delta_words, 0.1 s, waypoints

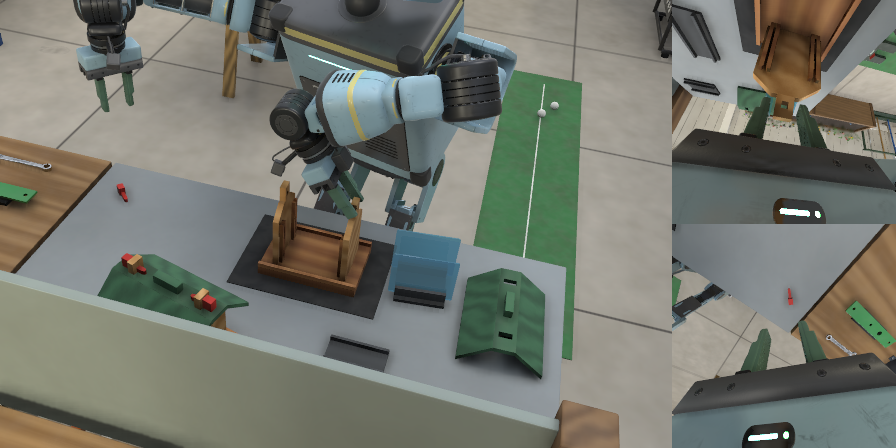R -391 781 1245, 0 100 -1, -83 0 -56, 40. L 87 846 1037, 56 81 -16, 28 0 96, 38. Base. Camera 1022, 4 65 76, 100 -6 0

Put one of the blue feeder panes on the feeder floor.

R right 0 tipaway 0 L left 15 up 52 away 5 cw 1 B500500500
